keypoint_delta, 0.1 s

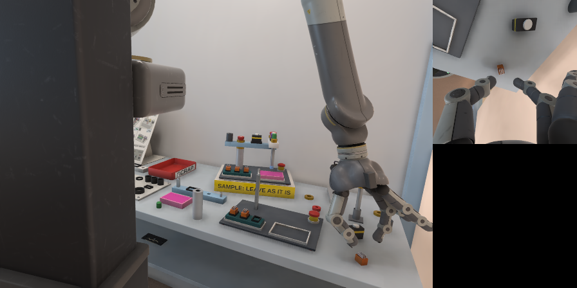R 346 314 548, 21 96 -16, 98 -21 4, 35, tips 0 -30 176, 30 123 159, 0 28 178, -30 122 159. Base. Camera 385, 1 21 98, 100 -4 0

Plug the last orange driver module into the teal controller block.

R506500501488503514492501478t500499500i500503498m500499500r500504496 B500500500
